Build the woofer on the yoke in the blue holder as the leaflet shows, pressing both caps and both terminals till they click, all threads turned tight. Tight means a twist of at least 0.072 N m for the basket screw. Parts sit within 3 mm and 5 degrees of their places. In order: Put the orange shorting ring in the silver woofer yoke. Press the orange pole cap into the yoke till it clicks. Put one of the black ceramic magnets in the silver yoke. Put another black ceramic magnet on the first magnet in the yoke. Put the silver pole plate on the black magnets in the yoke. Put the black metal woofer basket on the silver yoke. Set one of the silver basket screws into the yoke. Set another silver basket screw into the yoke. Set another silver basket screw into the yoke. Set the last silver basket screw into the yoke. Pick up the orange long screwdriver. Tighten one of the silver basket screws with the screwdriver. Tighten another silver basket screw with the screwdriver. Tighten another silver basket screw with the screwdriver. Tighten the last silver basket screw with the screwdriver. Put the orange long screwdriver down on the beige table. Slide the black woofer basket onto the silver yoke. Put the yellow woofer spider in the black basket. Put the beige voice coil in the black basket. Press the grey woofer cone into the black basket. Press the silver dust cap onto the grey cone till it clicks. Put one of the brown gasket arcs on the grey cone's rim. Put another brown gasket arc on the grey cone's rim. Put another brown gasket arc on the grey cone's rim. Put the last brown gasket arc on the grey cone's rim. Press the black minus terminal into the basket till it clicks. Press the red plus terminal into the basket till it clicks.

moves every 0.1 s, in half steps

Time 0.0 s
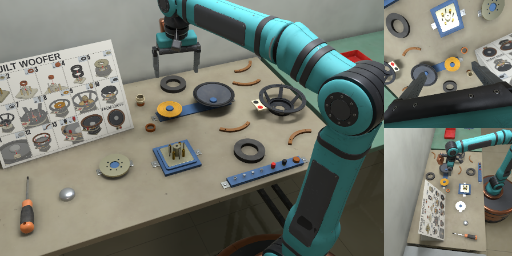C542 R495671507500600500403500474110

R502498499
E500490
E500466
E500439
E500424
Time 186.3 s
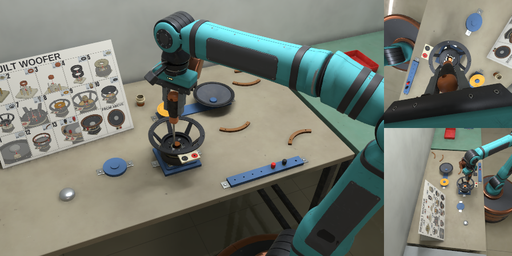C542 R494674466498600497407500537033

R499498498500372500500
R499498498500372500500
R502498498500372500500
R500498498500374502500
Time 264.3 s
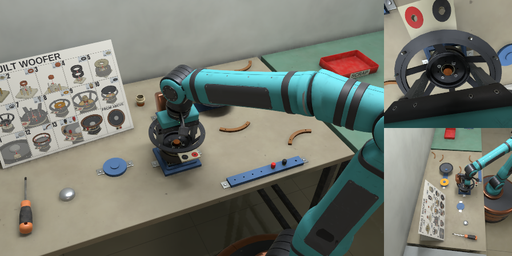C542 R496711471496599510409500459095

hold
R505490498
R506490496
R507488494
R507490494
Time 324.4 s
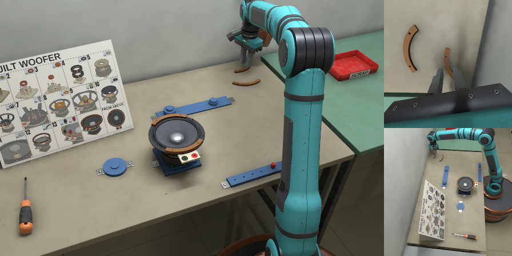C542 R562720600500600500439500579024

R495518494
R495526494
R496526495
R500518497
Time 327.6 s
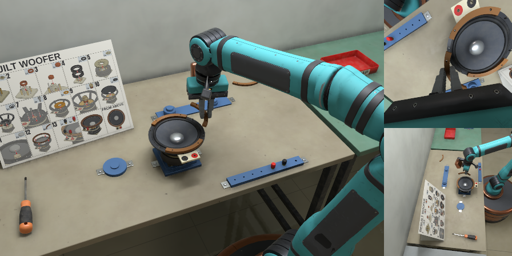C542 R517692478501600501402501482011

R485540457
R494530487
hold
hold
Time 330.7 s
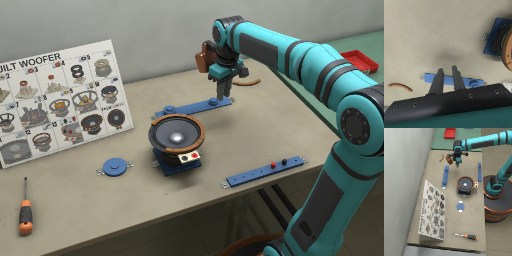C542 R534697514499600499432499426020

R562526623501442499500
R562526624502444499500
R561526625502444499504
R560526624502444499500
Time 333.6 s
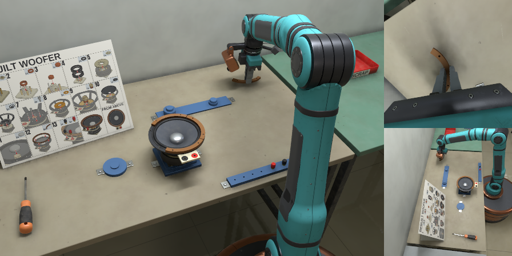C542 R561720571500600500518500402010

R429436408500532500500
R419446394500536500500
R416458389500538500500
R416462386500540502500
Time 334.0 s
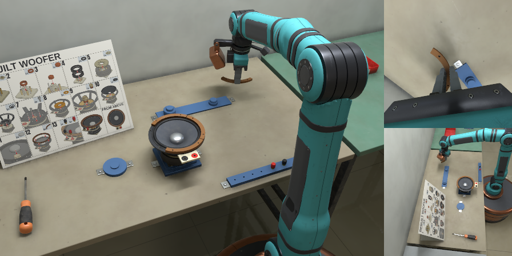C542 R547710553501600501496501400010

R415464388498540502500
R415464387498540502500
R415464387498540500500
R414464385498540500500
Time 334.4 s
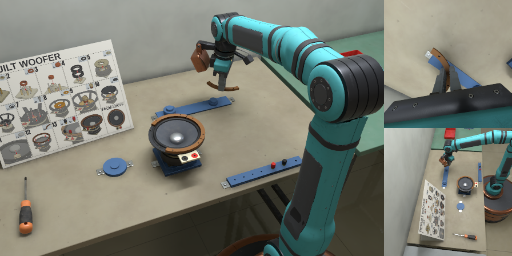C542 R531704533501600500470501405010

R414464387499540503500
R415464387499538503500
R417464387499540503500
R416464386498540501500
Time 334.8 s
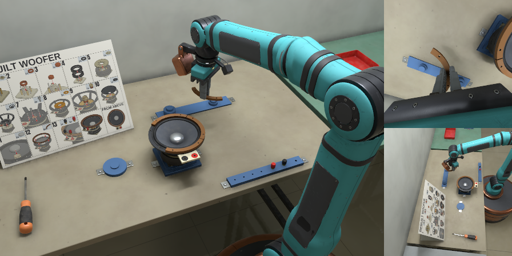C542 R516697512501600500447501415010

R415464386498540501500
R412466386498540501500
R414464387498540501500
R414466386499540501500
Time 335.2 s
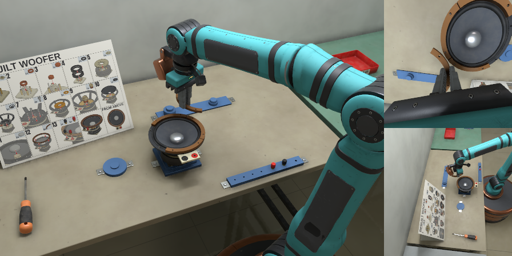C542 R500691491501600500427501432010

R415468385499540501500
R415478386499538502500
R421506394499536502500
R430534409499532502500
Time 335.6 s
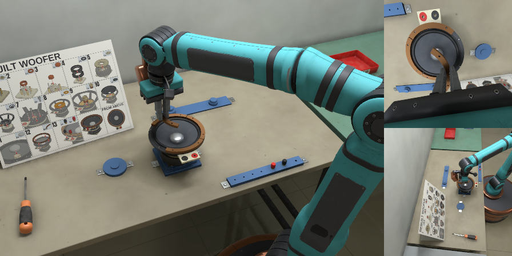C542 R484687470501600501412501452010

R453550440499522502500
R478548472
R495532491
hold
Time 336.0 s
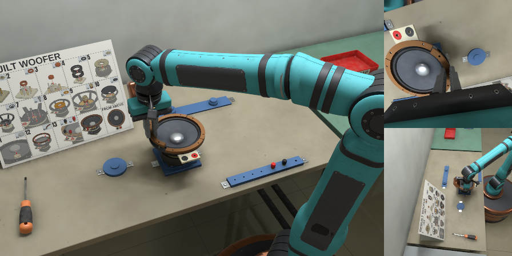C542 R478696463500600500408500460010

hold
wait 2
R503502499
R503508497
R503512497
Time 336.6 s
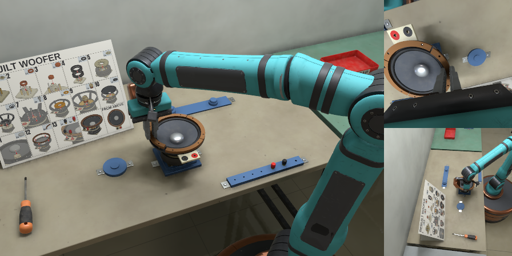C542 R478697463500600500408500460010

R503512499
R503510499
R503506499
hold
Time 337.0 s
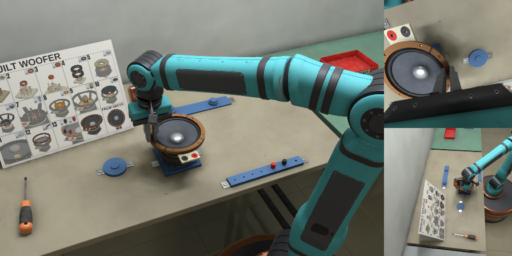C542 R478699463500600500408500460010

hold
hold
R501500498500500500510
R501498498500500500508
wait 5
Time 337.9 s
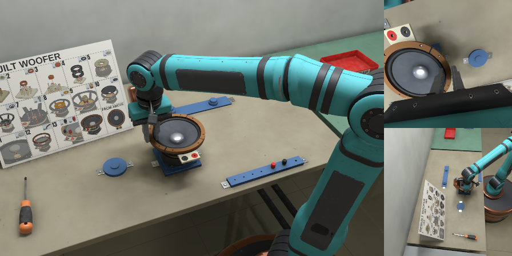C542 R478699463500600500408500460018

hold
R503496499
R503482499
R509464500
R539446500
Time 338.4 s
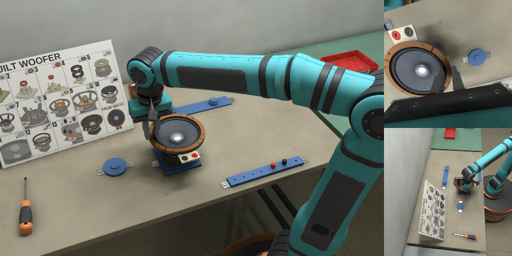C542 R479697463500600500408500460018

R579444499
R616462500
R635490500
R643512501
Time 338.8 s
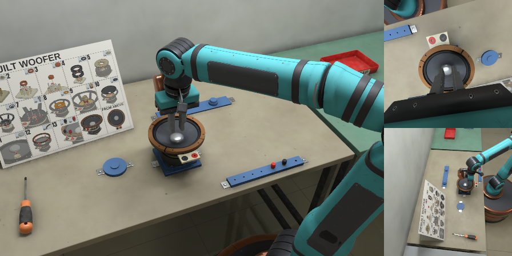C542 R500690463499600500408499460018

R645522502500500500503
R645526502
R645528502501500498500
R643526501
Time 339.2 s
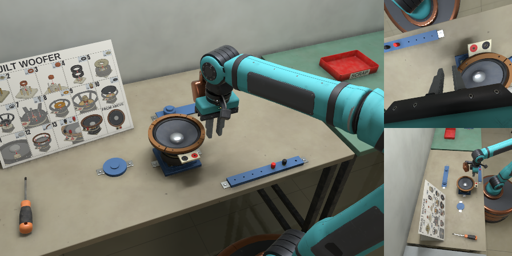C542 R527695464499600499408499460021

R639526501
R631524500
R620524500
R611522500502500496503
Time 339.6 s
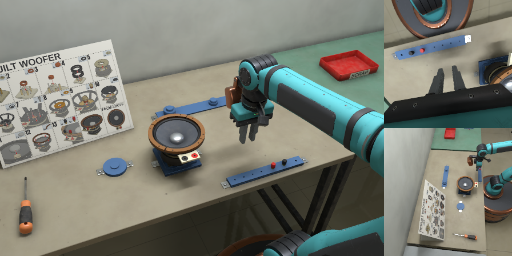C542 R550700464499600500408499460021

R606522502
R601524502
R597532503
R595544502
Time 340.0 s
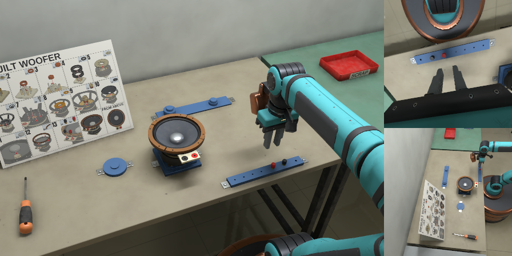C542 R569705464499600500408499460024

R589554501
R565558502
R534552502
R514532502
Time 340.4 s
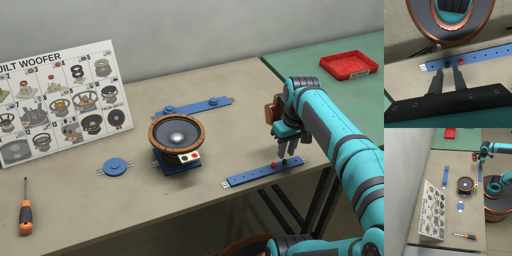C542 R579715464500600500408500460024

R504514500
hold
hold
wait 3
R501500503
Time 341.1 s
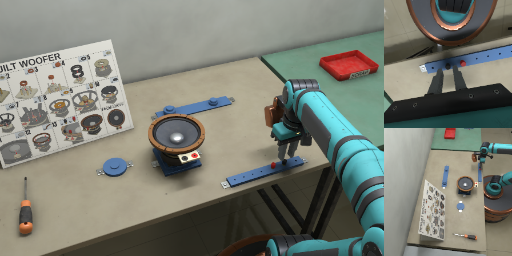C542 R579716464500600500408500460024

hold
hold
hold
R501510498
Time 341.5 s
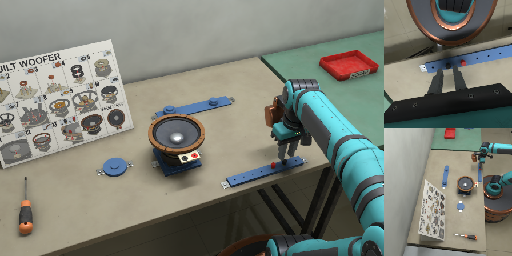C542 R579716464500600500408500460024

R501522498
R501530498
R501530498499500502500
R499520497
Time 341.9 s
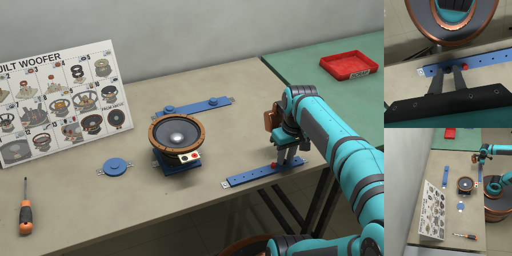C542 R579721464500600500408500460024

R499508497500500500476
R500500500
hold
hold
R500496500
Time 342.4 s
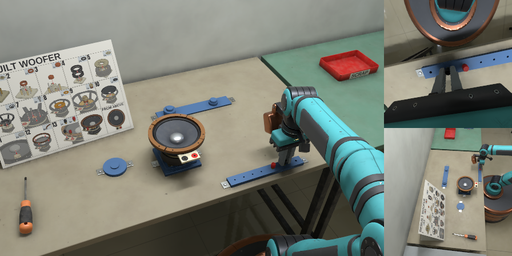C542 R579722464500600500408500460013

R500484500
R496466498
R475444493
R449430487
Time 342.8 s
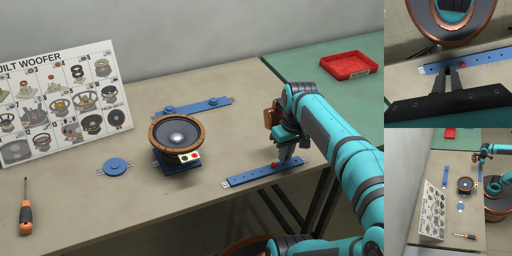C542 R578717464500600500408500460013

R427436482
R417448480
R413458480
R411462479
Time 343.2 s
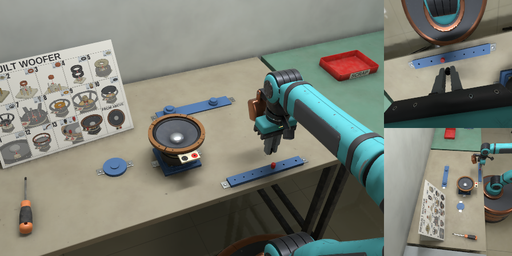C542 R564706460501600500408501460013

R408466480
R407468479
R401468477
R397466475
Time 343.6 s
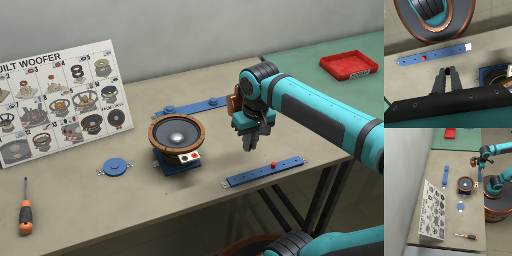C542 R547700456501600500408501460013

R391464475
R387464473
R379464472
R374466469
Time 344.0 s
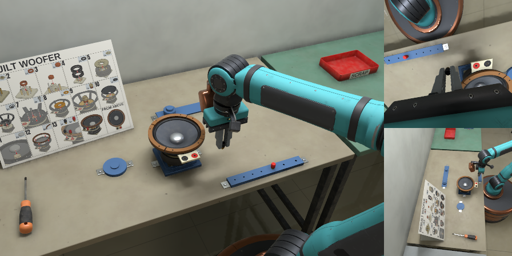C542 R526693452501600501408501460013

R374480469
R380502470
R411524479
R451536487
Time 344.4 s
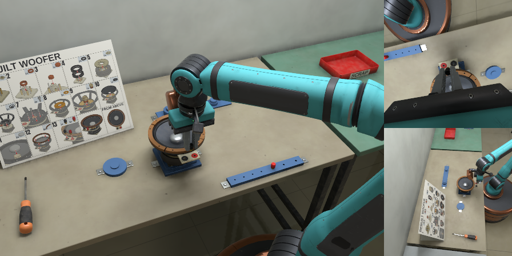C542 R505693447501600500408501460013

R483530495
R497516497
hold
hold
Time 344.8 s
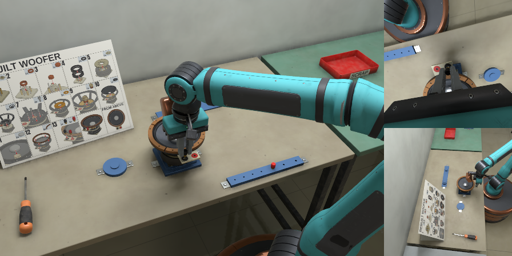C542 R503697446500600500408500460013

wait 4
R502498496
hold
hold
hold
R501500498
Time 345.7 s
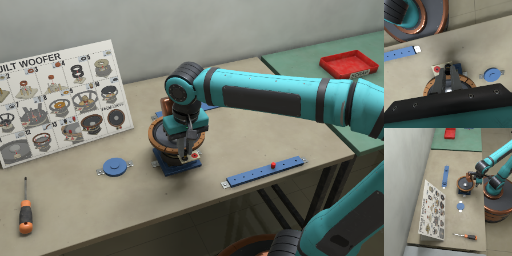C542 R503697446500600500408500460013

R500504500
R500508500
R498512499
R499512497
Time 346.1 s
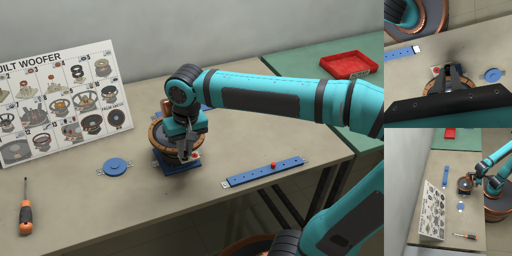C542 R503698446500600500408500460013

R501512498
R501512498
R501514498
R501516498
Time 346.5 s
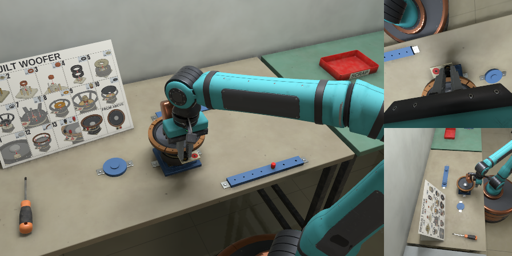C542 R503700446500600500408500460013

hold
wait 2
R500504500
R500500500500500500510
R501500498500500500506
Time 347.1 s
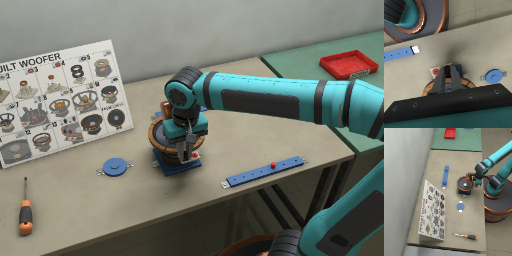C542 R503700446500600500408500460023

R501496498
R501482498
R501466498
R507444499
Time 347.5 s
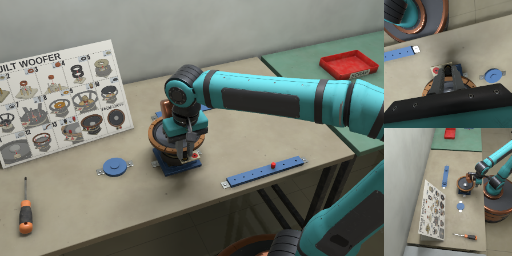C542 R503698446500600500408500460019

R521432502
R557448509
R594478519
R619510523
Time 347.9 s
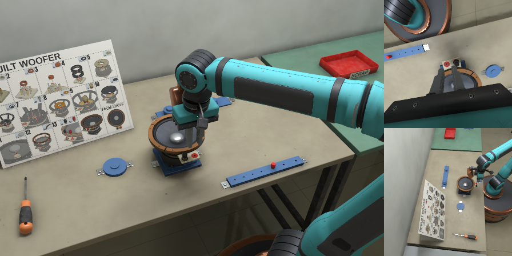C542 R512689448500600500408500460019

R625528524500500500503
R623536523
R619536523
R612534522
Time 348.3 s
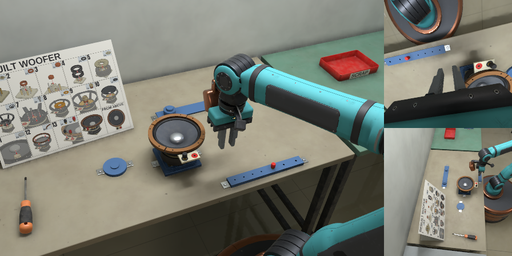C542 R534695453499600499408498460022

R606534522
R602532520
R596530520502500496503
R592528520
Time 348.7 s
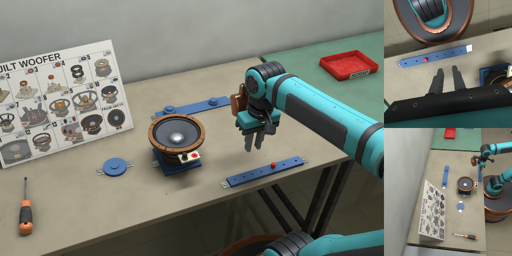C542 R553701457499600499408498460025

R588540518
R583560519
R565570515
R537562510
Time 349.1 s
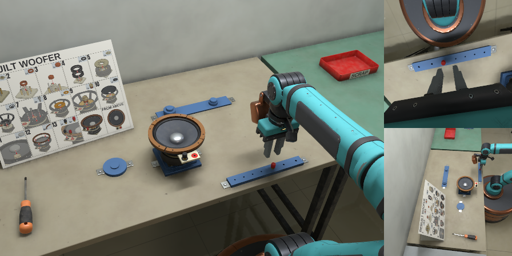C542 R568710460499600499408499461025

R515542504
hold
hold
R500500500
